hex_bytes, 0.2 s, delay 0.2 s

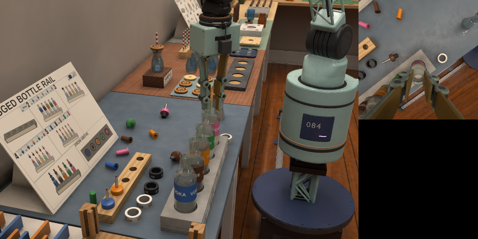R 98 483 1092, 0 100 0, 87 0 50, 26. Base. Camera 665, 0 44 90, 100 0 0

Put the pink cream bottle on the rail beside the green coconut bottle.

8007FD7DC800800800EB9800800800
